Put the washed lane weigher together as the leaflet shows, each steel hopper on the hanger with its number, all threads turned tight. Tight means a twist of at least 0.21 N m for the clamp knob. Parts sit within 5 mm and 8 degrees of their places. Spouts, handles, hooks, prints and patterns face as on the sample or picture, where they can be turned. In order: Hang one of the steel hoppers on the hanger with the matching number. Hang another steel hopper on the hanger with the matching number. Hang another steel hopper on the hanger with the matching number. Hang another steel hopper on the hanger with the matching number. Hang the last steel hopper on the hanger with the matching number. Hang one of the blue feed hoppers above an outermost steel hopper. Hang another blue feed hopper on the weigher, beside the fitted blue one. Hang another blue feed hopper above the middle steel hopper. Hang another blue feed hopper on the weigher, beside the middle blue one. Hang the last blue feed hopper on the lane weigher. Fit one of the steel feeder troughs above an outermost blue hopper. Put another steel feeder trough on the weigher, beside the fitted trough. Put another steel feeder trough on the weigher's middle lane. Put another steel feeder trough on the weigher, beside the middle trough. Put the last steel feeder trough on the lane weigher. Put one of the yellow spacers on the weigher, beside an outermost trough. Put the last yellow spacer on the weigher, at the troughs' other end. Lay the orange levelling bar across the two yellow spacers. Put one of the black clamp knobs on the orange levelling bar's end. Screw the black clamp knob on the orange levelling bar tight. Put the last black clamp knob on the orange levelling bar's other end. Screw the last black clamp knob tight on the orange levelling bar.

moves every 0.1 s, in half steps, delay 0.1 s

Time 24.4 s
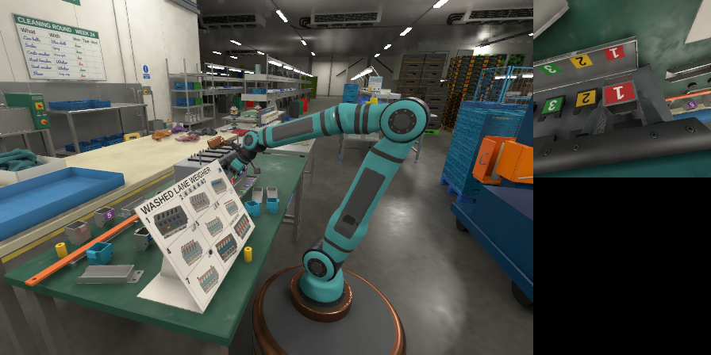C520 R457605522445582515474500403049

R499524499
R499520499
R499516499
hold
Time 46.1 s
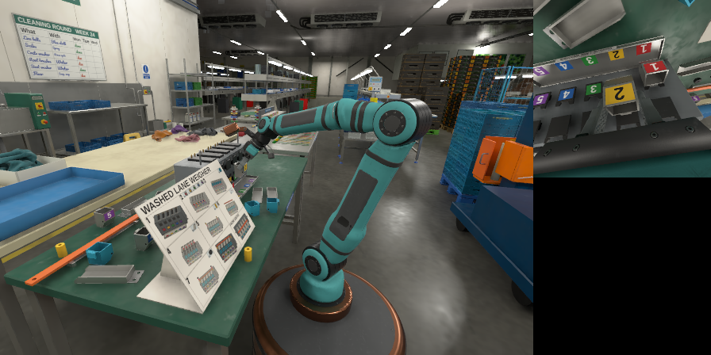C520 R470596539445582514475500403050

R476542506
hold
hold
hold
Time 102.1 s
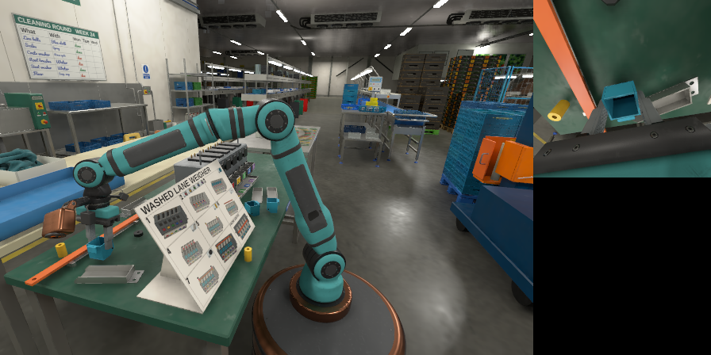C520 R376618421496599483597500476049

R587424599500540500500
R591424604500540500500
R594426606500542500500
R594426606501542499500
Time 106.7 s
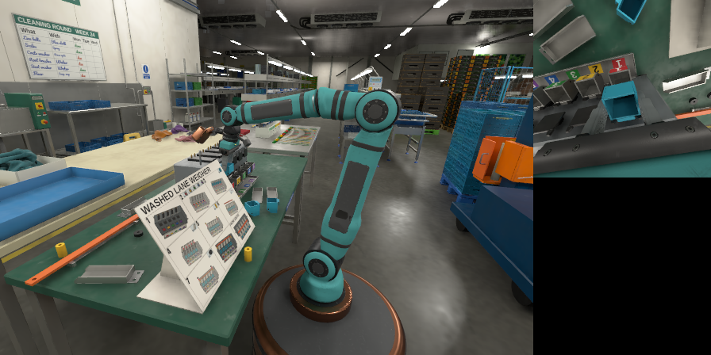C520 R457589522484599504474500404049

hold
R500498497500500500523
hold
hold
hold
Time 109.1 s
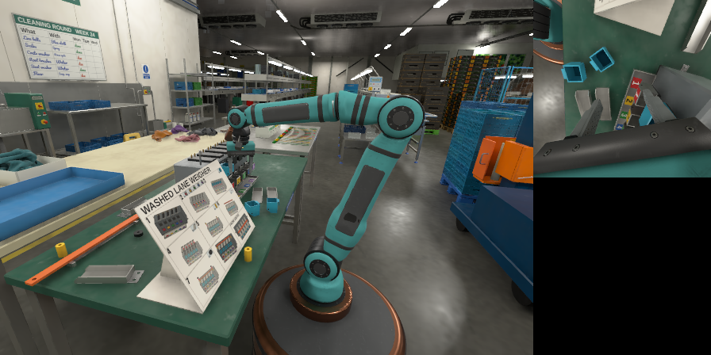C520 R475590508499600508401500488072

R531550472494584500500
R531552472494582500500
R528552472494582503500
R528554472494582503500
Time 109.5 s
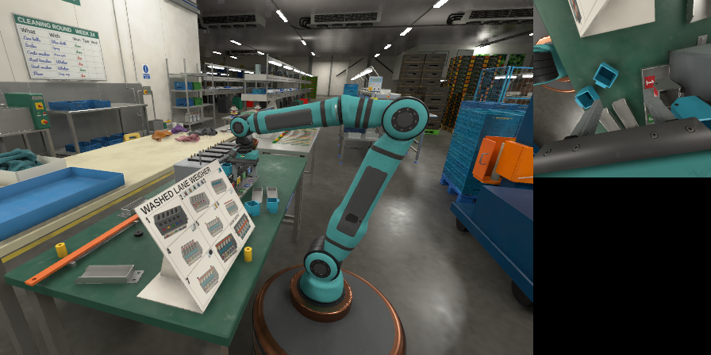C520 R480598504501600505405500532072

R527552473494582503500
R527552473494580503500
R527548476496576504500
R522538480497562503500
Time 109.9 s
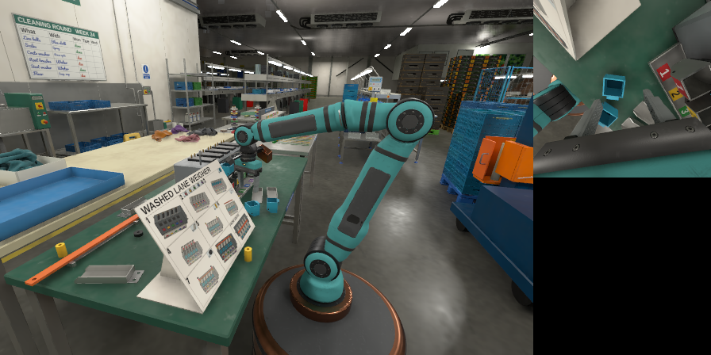C520 R484607500501600501428500569072

R516528485499546501500
R509516489
R505508493500514500500
hold
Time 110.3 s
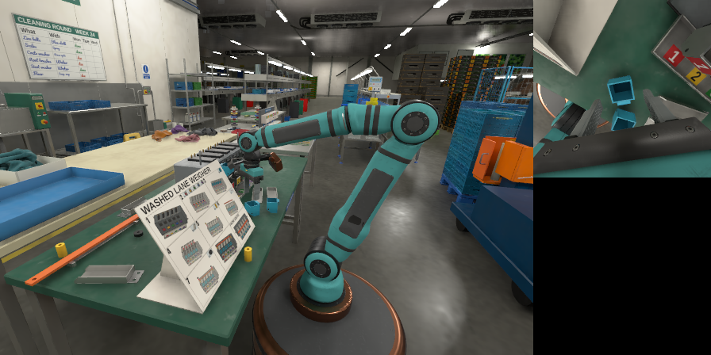C520 R487611498500600500447500584072

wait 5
R499498499
hold
hold
R500510500
R501526501
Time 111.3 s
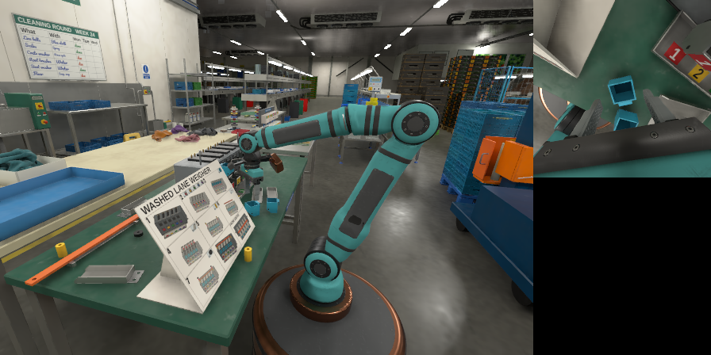C520 R487611498500600500448500585072

R503550503
R504568502
R503570500
R501558499
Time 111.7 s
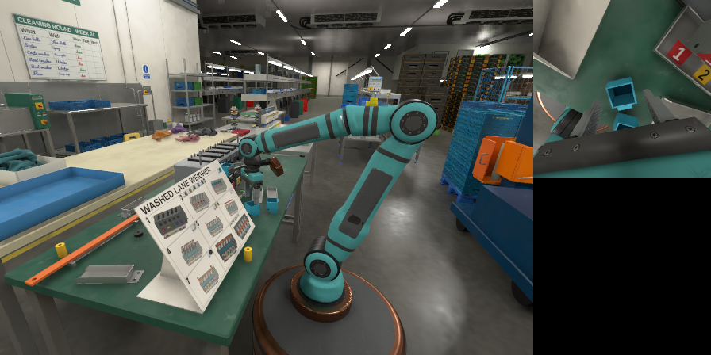C520 R487619498500600500448500585072

R501536499
hold
hold
R500500497500500500471
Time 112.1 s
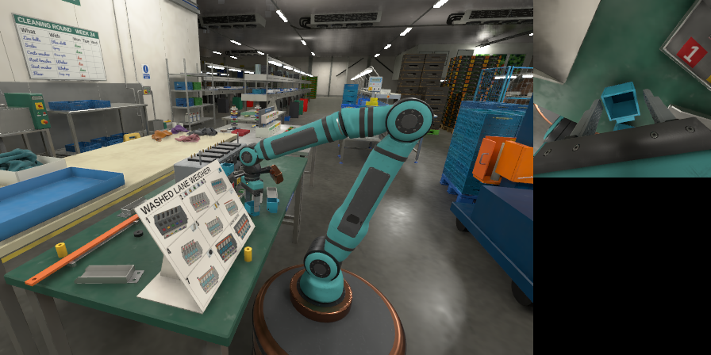C520 R487625499500600500448500585072

hold
hold
hold
hold
R501498499500500500493
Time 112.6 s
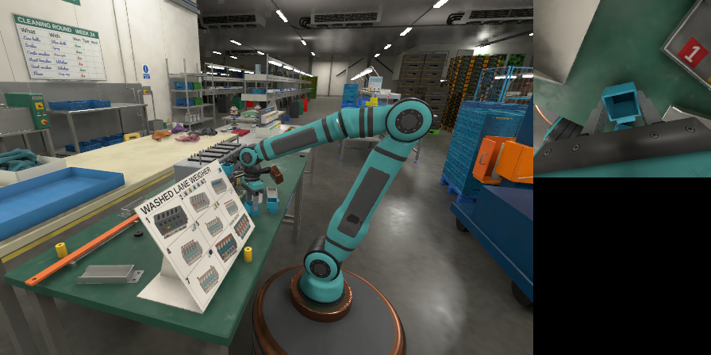C520 R487625498500600500448500585049

R501498499500500500504
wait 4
R499484499500498500490
R500464500500496500500
R497432506500482500500
R494404511500466500500
R489384518500444500500
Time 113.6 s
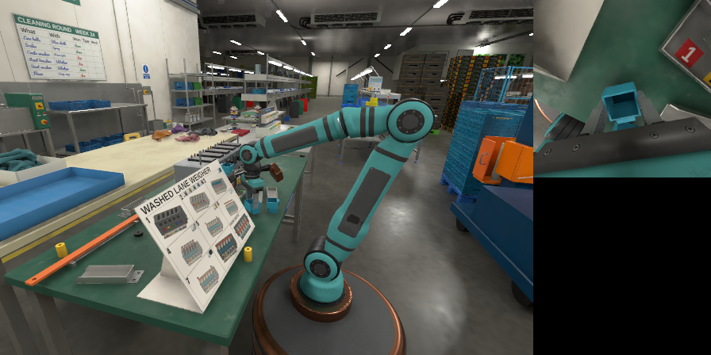C520 R487619499500600500444500583049

R488374522500430500500
R487370525500420500500
R486368526500416500500
R485368528500414500500
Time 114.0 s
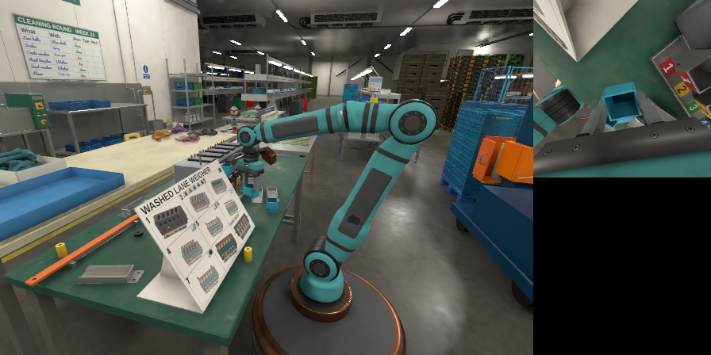C520 R485601502500600500419500558049

R483370529501414501500
R483374532501414501500
R483378535500414500500
R478388541500414500500
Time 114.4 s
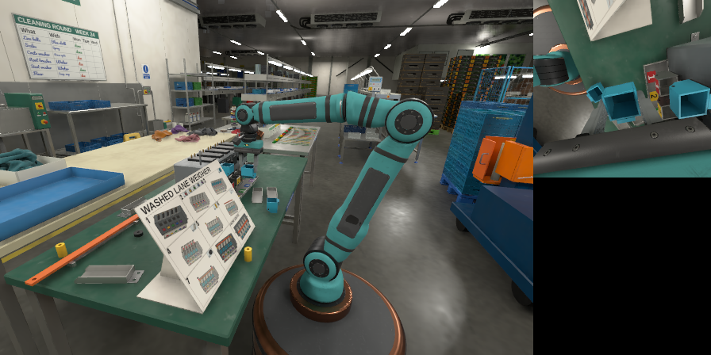C520 R482581507500600500401500516049

R474400548500414500500
R467418559500414500500
R464436568500418500500
R466458566500430500500
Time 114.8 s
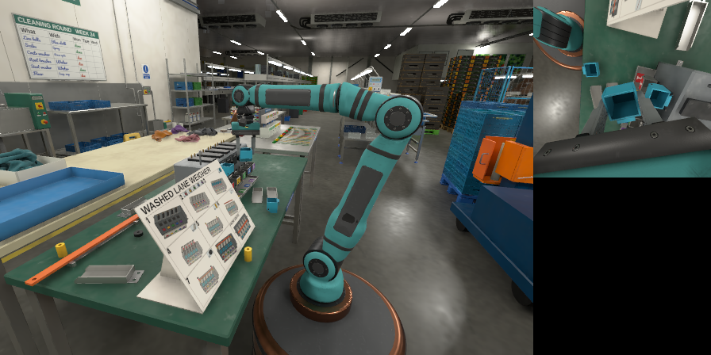C520 R478566515500600500404500471049

R469476564500440500500
R467494565500444500500
R466508569501440501500
R461530573500430500500
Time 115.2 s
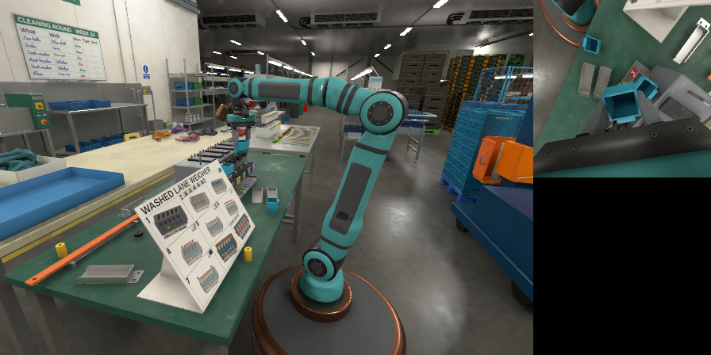C520 R472563526500600499422500438049

R461548573500422500500
R466568563500420500500
R473580554501422501500
R483576537501436501500
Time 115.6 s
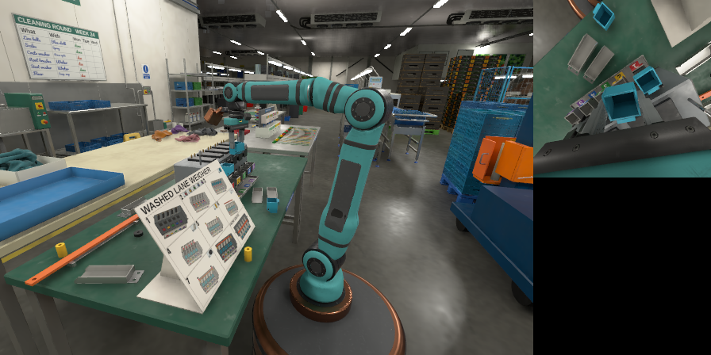C520 R467570536501600499449500414049

R489560524501452501500
R495536513500472500500
R498516504500486500500
hold
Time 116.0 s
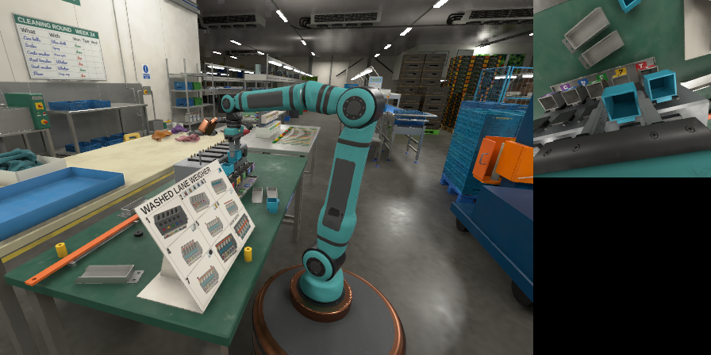C520 R465579540500600500472500404049

R501500499
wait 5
R504496499
hold
hold
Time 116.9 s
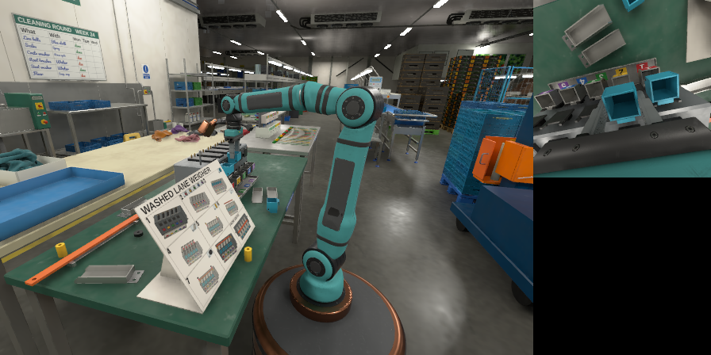C520 R465580540501600500473500404049

R500500500
R497504500
R494512503
R493520501
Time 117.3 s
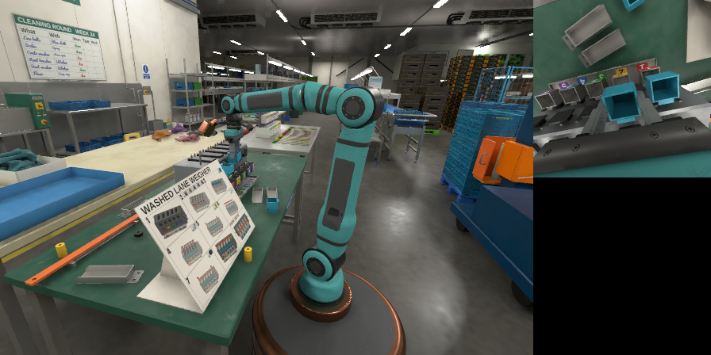C520 R465580540501600500473500404049

R496526501
R497530500
R500530500
R500528500
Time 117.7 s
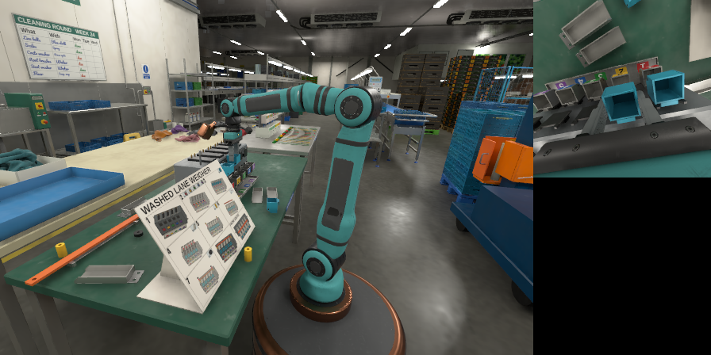C520 R464585541501600500473500404049

R501522499
R501518499
hold
hold
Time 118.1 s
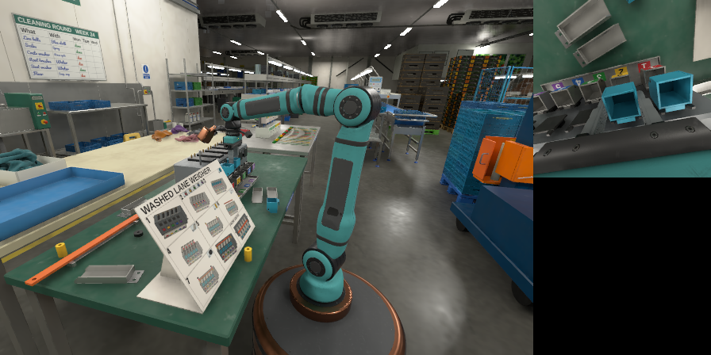C520 R463588541500600500473500404049

hold
hold
R503498497500500500523
hold
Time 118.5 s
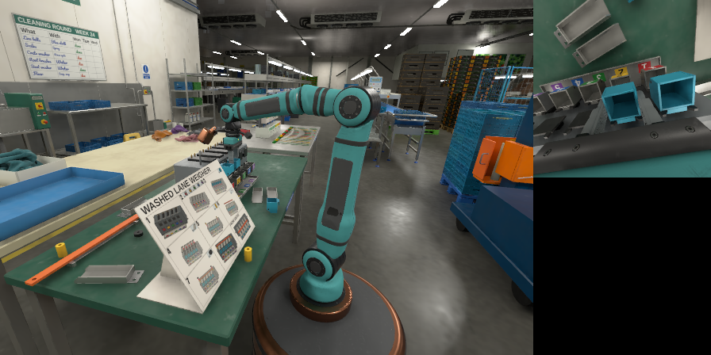C520 R463589541501600500473500404050

hold
hold
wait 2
R501482499
R499464499
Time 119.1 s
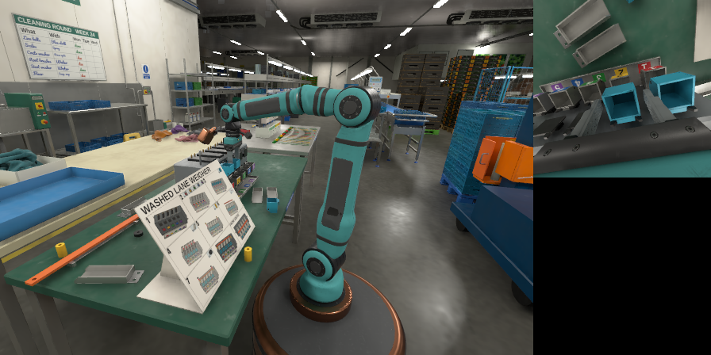C520 R463589541501600499473500404072

R490430498499498499500
R476406497499496496500
R449400495498494491500
R424408493498492489500
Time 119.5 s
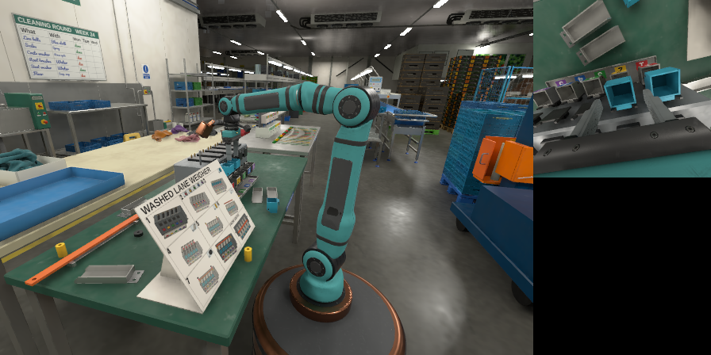C520 R460577541502600499475500403072

R394432491498490486500
R373454491497490484500
R356474490498488483500
R349486488497488484500
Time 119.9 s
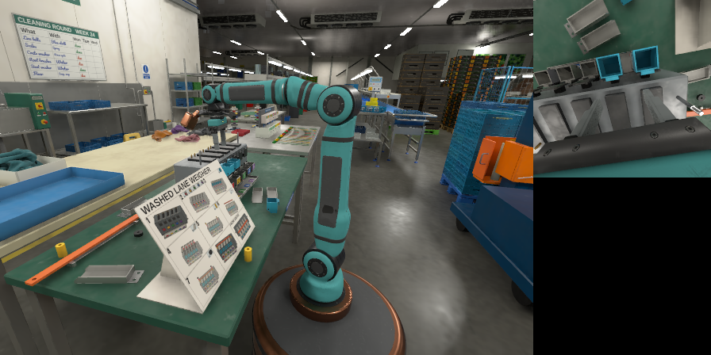C520 R443568540510599498480500402072

R346492488498488486500
R348496490498488486500
R348500490499488484500
R350508490499488484500
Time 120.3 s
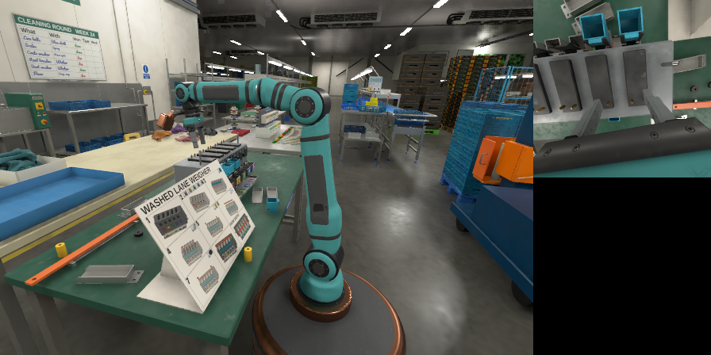C520 R420567538519598498486501401072

R356528490499488482500
R370552491498488480500
R394586493497486476500
R424612493497486473500
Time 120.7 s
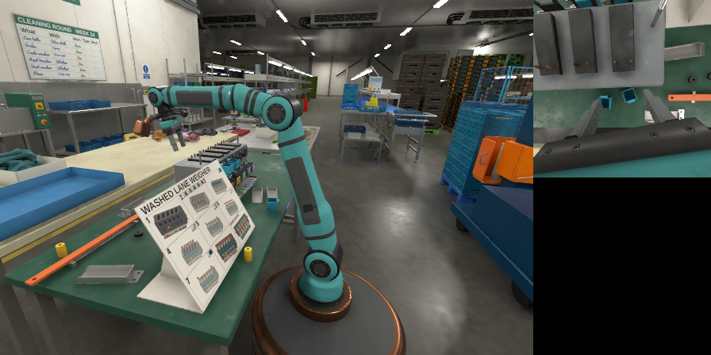C520 R399574537529596499493501400072

R455634495497486473500
R480644496498488474500
R496644498498490477500
R504638499500490479500
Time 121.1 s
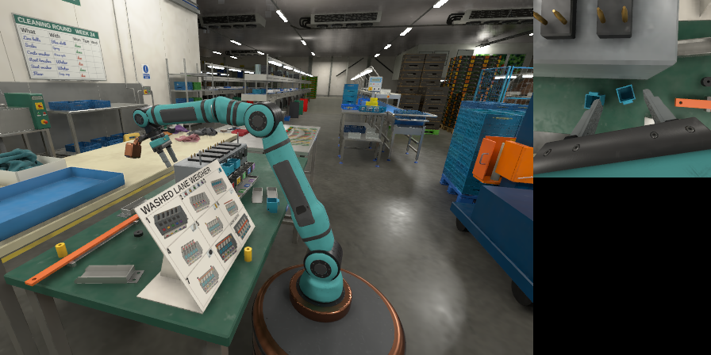C520 R393598536544590501500500400072

R506612500498492483500
R506582500499494487500
R504546499
hold
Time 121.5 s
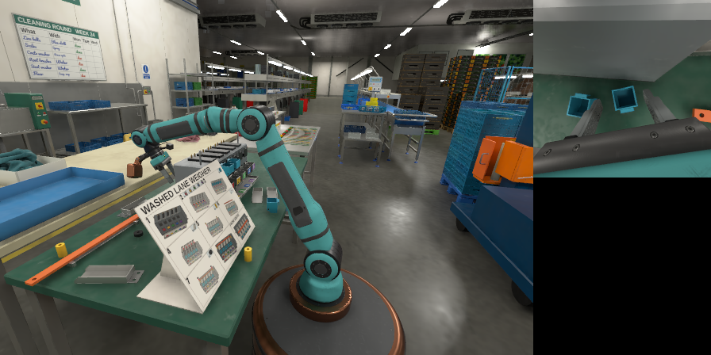C520 R393611537550587502504500400072

hold
hold
hold
R503510497
R503524497
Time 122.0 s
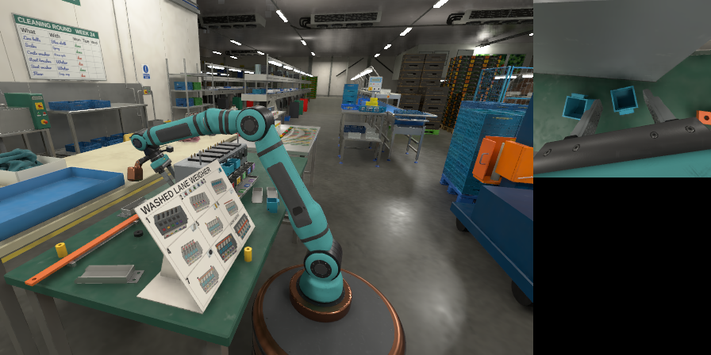C520 R393612536550587502504500400072

R504548496
R503566497
R503568497
R501556499
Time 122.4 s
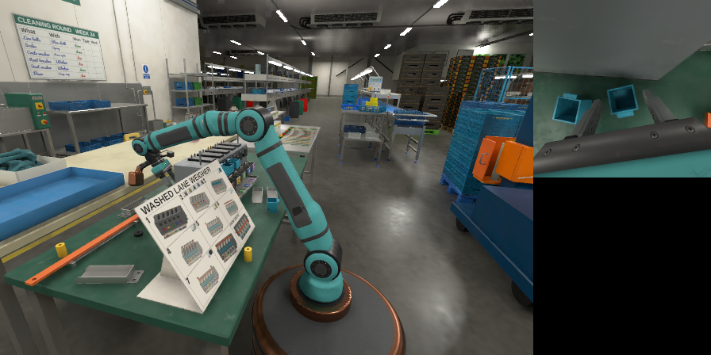C520 R393620536550587502504500400072

R503534497
hold
R504504499
R503500500500500500471
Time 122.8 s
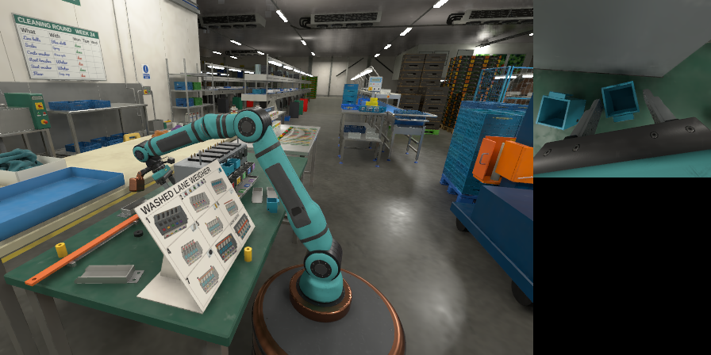C520 R394625536550587502504500400072

hold
R501498499
hold
hold
R501496499500500500493
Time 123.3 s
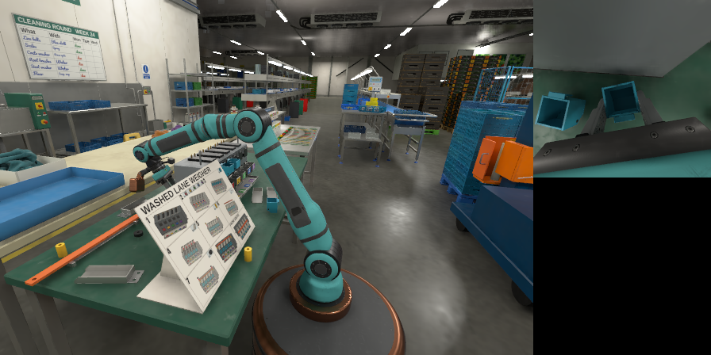C520 R394625536550587502504500400049

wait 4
R501482499500500500490
R501464499
R501428499501500504500
R501396499504498507500
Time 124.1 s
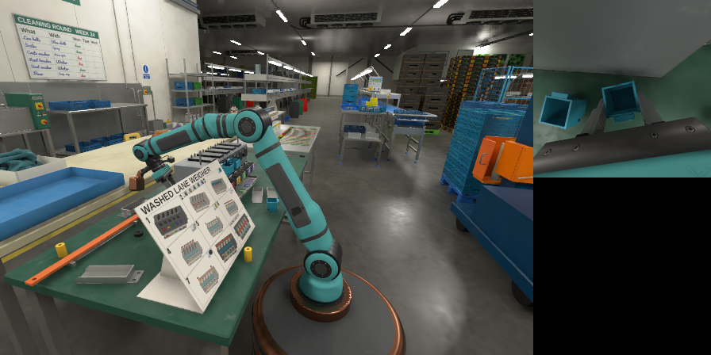C520 R394621536550587501504500400049

R500368500505496512500
R500354500505496514500
R499346501506496516500
R499346499506496516500
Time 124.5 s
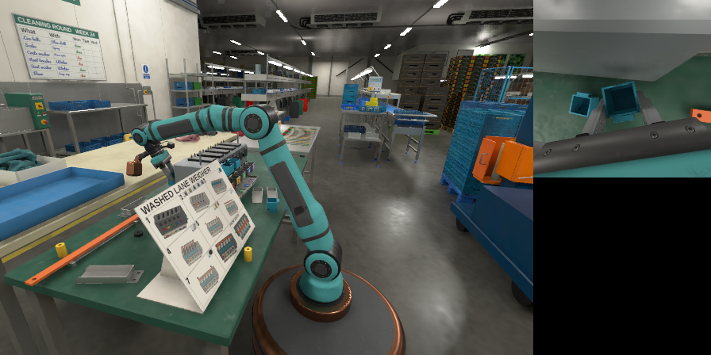C520 R393601536544590504505502400049

R500344492508494517500
R500348479506494516500
R502358452505490514500
R504376427502488511500
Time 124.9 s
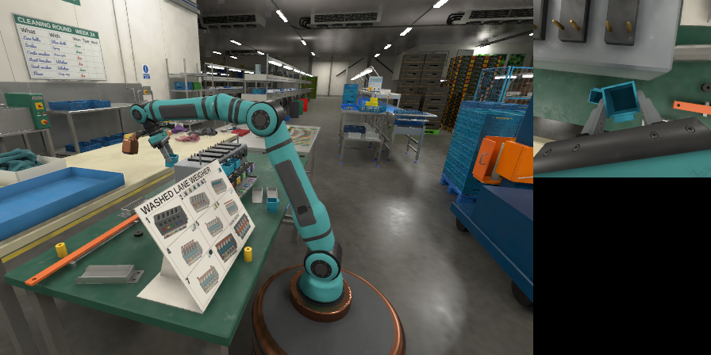C520 R393578534536593509508506401049

R506410408501484507500
R508440401501484504500
R507472404500486500500
R507494407499488499500
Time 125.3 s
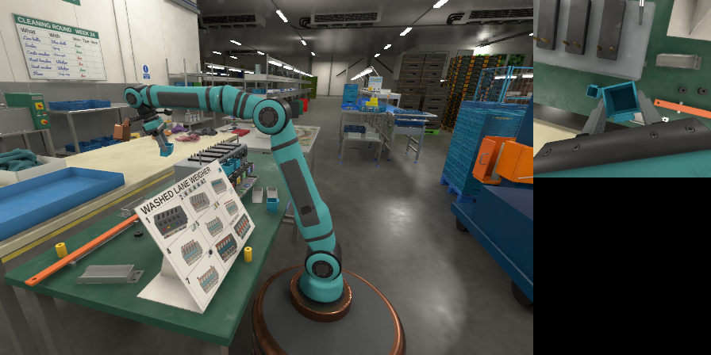C520 R393567520532594512516508402049

R509522400497488494500
R509552394496486493500
R509584400496488490500
R510610416498490489500
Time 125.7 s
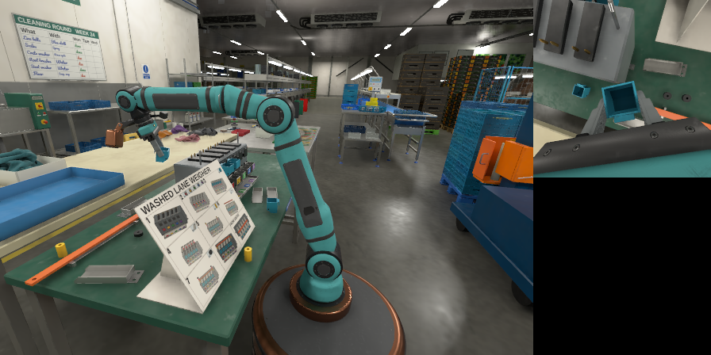C520 R394573505534593514523506403049

R509632441496494487500
R509644462496498487500
R507648475496500487500
R507648480498500489500
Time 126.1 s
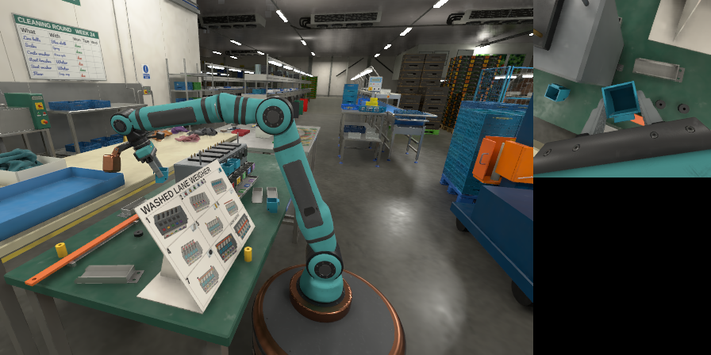C520 R395594498541590513526502403049

R506644483498500489500
R505636485498500489500
R505610487
R503582492499502493500
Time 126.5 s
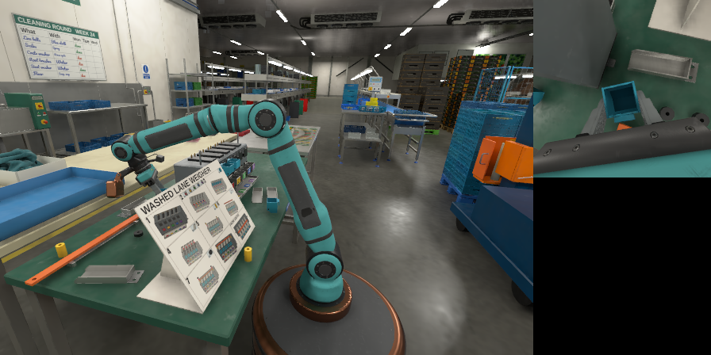C520 R396616495546588512526500403049

R503546494
hold
R503506497500500500500
hold
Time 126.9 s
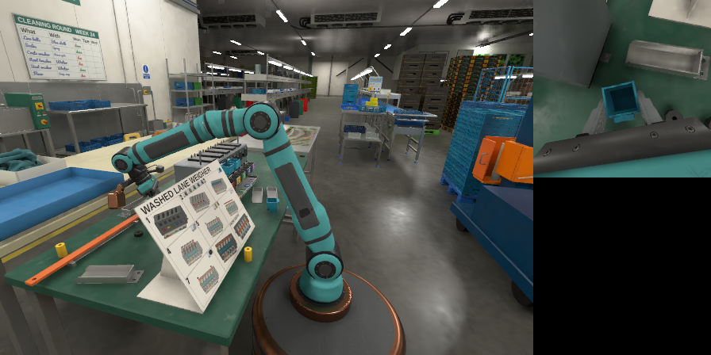C520 R396622495548587512525499403049

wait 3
R501500499
R500504500
R500508500
R501512501
